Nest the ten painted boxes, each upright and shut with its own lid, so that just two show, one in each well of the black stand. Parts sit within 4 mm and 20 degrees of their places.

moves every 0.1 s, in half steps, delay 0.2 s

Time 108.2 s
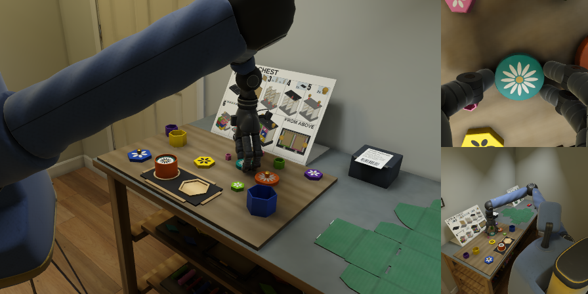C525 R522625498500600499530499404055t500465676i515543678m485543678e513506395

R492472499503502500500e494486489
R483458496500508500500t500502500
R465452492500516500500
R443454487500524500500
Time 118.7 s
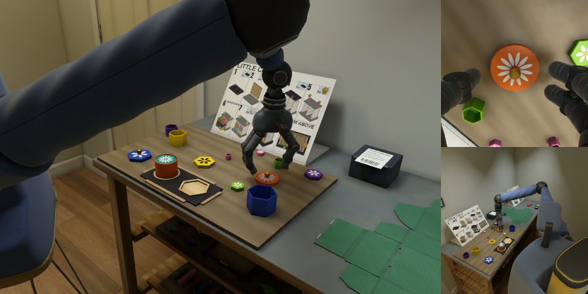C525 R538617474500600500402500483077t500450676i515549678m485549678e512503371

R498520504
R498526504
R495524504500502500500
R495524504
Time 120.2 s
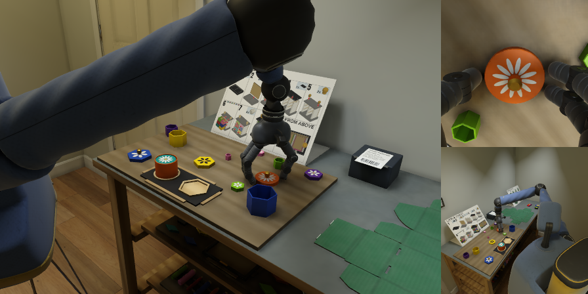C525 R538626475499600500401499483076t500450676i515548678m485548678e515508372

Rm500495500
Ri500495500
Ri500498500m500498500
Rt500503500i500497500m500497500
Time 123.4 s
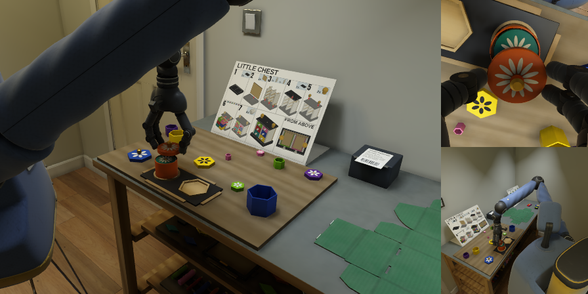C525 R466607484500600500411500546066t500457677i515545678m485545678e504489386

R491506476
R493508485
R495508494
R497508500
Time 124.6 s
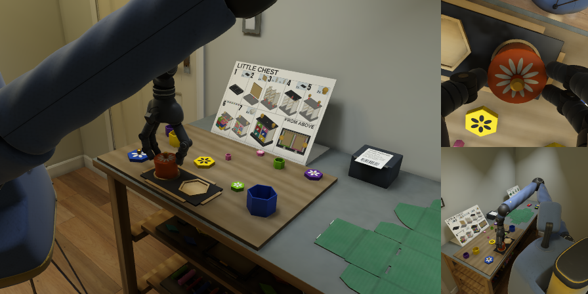C525 R464613478500600500411500546066t500457677i515545678m485545678e507493383

hold
Rt500501500i500499500m500499500
Rt500499500i500501500m500501500
Rt500498500i500502500m500502500
Rt500497500i500503500m500503500
Rt500496500i500504500m500504500
Rt500491500i500507500m500507500
Ri500504500m500504500
Ri500502500
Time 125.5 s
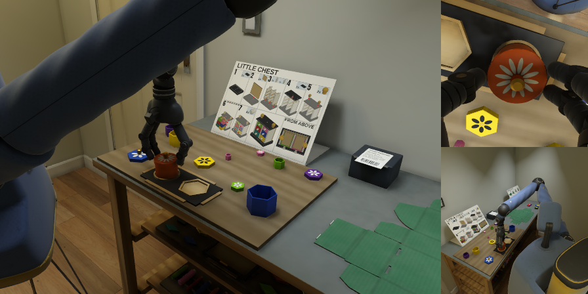C525 R464613478500600500411500546071t500454677i515548678m485548678e507493383

hold
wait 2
R496496501
R496486501
R498476501e490484490
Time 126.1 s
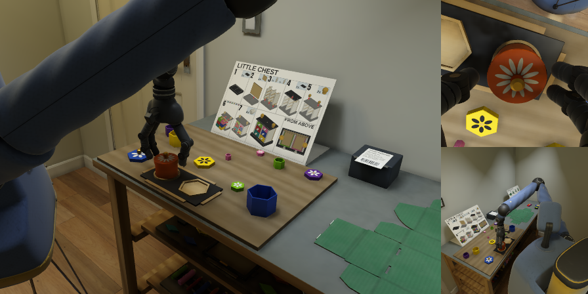C525 R464613478500600500411500546083t500447677i515552678m485552679e507493383

R498470501e487482487
R497470500
R497470500
R498470501
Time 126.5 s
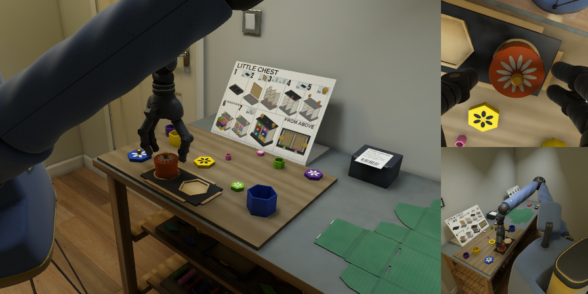C525 R464609478500600500411500546083t500447677i515552678m485552679e505490382

R497478503
hold
hold
R498496510t500501500i500498500m500499500
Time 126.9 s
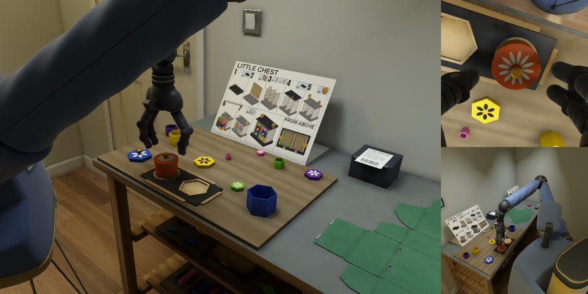C525 R464603478500600500411500546083t500447677i515552678m485552679e503488380

R499494521t500510500i500490500m500490500
R498496538499502498500t500502500i500498500m500498500
R499500552t500503500i500498500m500498500
R499506568500502500500t500505500i500495500m500495500e498504561
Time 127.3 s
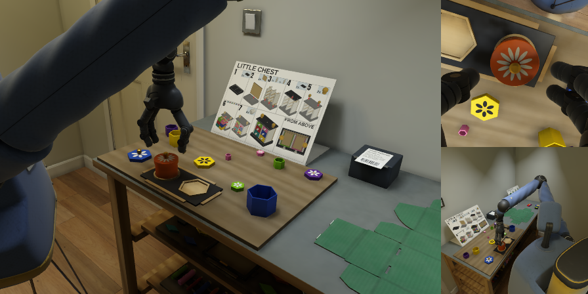C525 R464603480500600500411500546078t500449677i515550678m485550679e503487382

R499508581500504500500t500504499i500497499m500497499e496506571
R498510592502504499500i500497500e493510583
R500512601502504499500t500502500i500498500m500498500e491514587
R501512602502506499500t500503500i500498500m500498500e490516589
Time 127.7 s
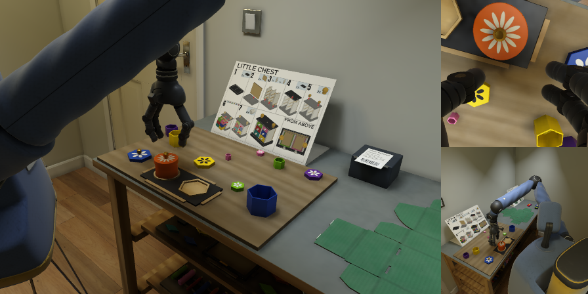C525 R464604493500600499412500548067t500455677i515544678m485544678e502487396

R500514601t500501500i500499500m500499500e487518588
R500514601502504499500t500503500i500498500m500498500e483518586
R500514598502504499500t500499500i500499500m500499500e480520583
R500512588502504499500e482518572
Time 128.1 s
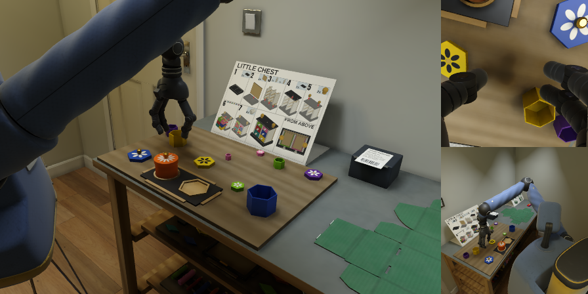C525 R465607515500600499414500551063t500457676i515543678m485543678e499490416

R500510575502504499500t500499500e484516562
R500506557e488514546
R500504541e491512530
R498502523e496508514
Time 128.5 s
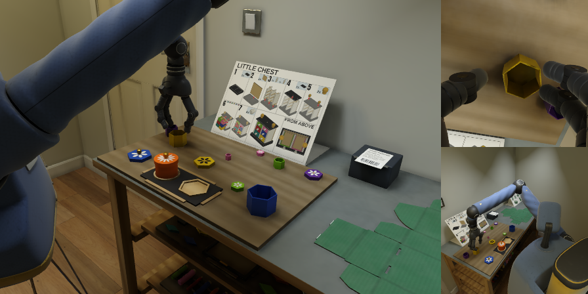C525 R466610533500600499416500554063t500457676i515542678m485542678e494493432

Re501504502
hold
hold
R500510497
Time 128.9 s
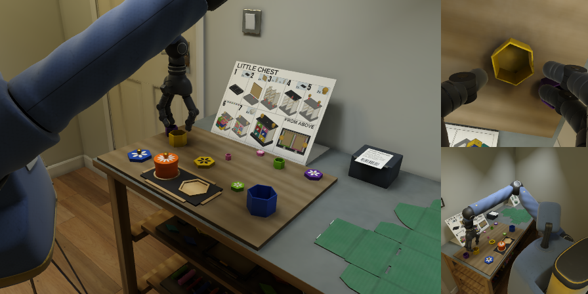C525 R466611539500600499416500554063t500457676i515542678m485542678e492495437

R502522496
R500524497
R500516500
R497512500
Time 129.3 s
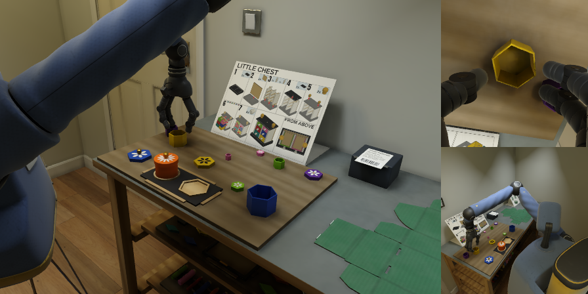C525 R466614539500600499416500554063t500457676i515542678m485542678e493496437

R497512500
R497510500
R498508501
R498502501502502499500
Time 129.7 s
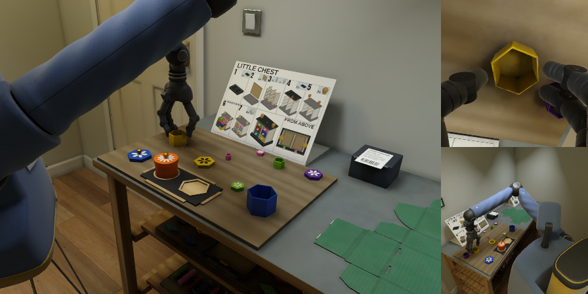C525 R466617538500600499416500554063t500457676i515542678m485542678e494498438

hold
R497498500500500500500
hold
R498498501t500504500i500496500m500496500
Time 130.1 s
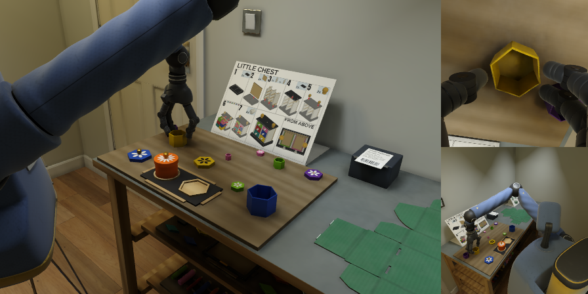C525 R466618538501600500416500555063t500457676i515542678m485542678e495499438

Rt500505500i500495500m500495500
Rt500505500i500495500m500495500
Rt500505500i500495500m500495500
Rt500503500i500498500m500498500
